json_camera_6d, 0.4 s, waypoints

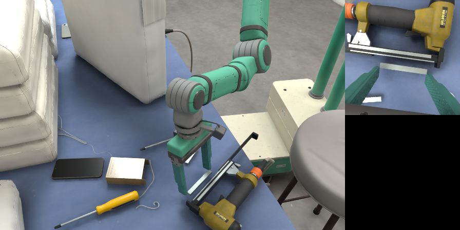R 64 175 862, 13 80 59, -65 51 -56, 100. Camera 755, -1 -73 -68
{"arm": {"position": [0.064, 0.175, 0.862], "rotation": [0.746, 0.312, -0.589, -0.654, 0.513, -0.556], "gripper": 0.100}}

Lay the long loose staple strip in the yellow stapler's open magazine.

{"arm": {"position": [0.065, 0.177, 0.863], "rotation": [0.750, 0.304, -0.587, -0.648, 0.512, -0.563], "gripper": 0.098}}
